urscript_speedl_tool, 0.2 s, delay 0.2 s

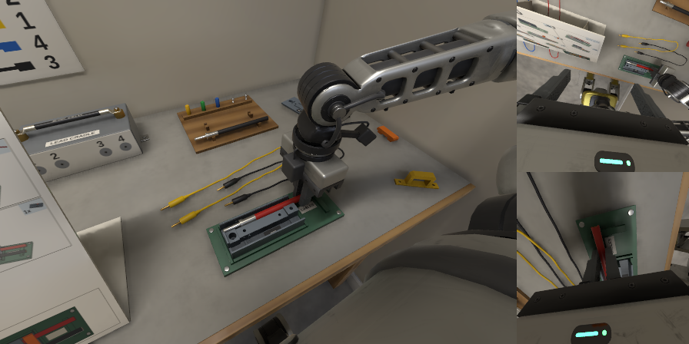R 84 344 257, 0 100 0, 45 0 -89, 11. L -209 -20 140, 0 100 0, 86 0 51, 110. Base. Head -30 47. Camera 374, 0 73 68, 100 0 0

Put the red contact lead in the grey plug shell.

speedl(in_tool([0.000, 0.000, 0.004, 0.00, 0.00, 0.00]), a=5) # right
rq_move(254) # right
speedl(in_tool([0.000, 0.000, 0.000, 0.00, 0.00, 0.00]), a=5) # left
rq_move(0) # left
set_base([0.000, 0.000, 0.00])
set_head([0.00, 0.00])
